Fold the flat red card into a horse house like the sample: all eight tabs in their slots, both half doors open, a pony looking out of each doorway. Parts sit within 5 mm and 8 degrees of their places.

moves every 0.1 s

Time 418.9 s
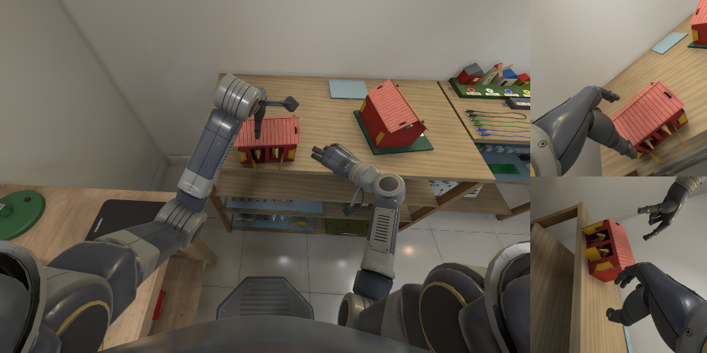C558 R550642356496572570417459537050t515514624i524579626m507579625r490540566l479539560e552631243 L495608368505598519487520403096t516512623i523398625m506393625r490459565l479461559e453615290 E500558

R499500499 L464486466508510499500
L464486466507510499500
L464486466507510499500
L464486466508510499500
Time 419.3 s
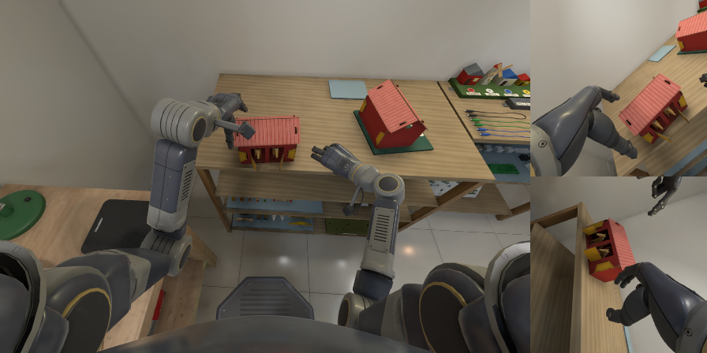C558 R550642357496572569417459538050t515514624i524579626m507579625r490540566l479539560e552631243 L480601354510595530473532409096t516512623i523398625m506393625r490459565l479461559e445623277 E500558

L464487466507510499500
L475491475505507499500
L490496489502503500500
hold
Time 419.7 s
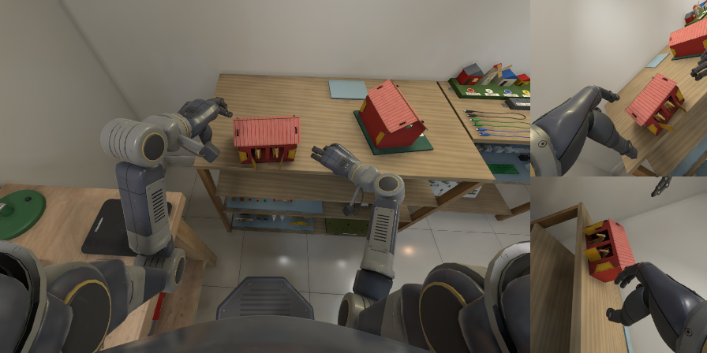C558 R550642357496572569417459538050t515514624i524579626m507579625r490540566l479539560e553631243 L471598346514592536466538414096t516512623i523398625m506393625r490459565l479461559e442627269 E500558

hold
hold
hold
hold
